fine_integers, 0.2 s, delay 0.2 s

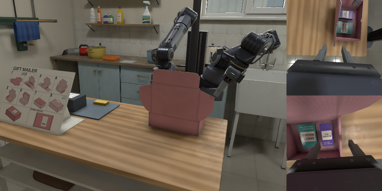R 489 -54 126, 18 0 -98, -4 -100 0, 86. L 592 226 228, -4 -46 -89, -100 5 3, 45. Base. Camera 1515 272 498, -88 -36 -32, -39 92 1
48892,-5436,12597,-31280,588,-2809,8621,59223,22560,22818,19045,-19802,4350,4513,0,0,0

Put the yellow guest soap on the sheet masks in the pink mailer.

46894,-17559,13447,-31348,321,-2705,10965,59281,22523,22783,19047,-19799,4348,4513,1,3,-1
